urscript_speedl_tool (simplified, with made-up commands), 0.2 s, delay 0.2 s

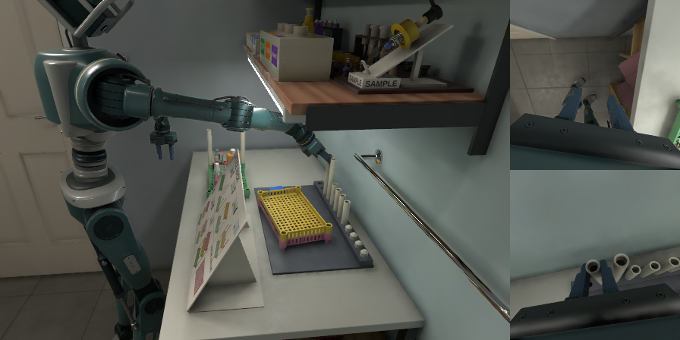R 285 498 1113, 73 68 7, 10 -1 -99, 20. L -412 608 1383, 0 100 0, 99 0 -16, 46. Base. Camera 670, 0 44 90, 100 0 0

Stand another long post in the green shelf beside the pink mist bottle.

right: speedl(in_tool([0.054, -0.007, -0.056, -0.02, 0.00, 0.01]), a=5)
right: rq_move(255)
left: speedl(in_tool([0.000, 0.000, 0.000, 0.00, 0.00, 0.00]), a=5)
left: rq_move(149)
set_base([0.000, 0.000, 0.00])
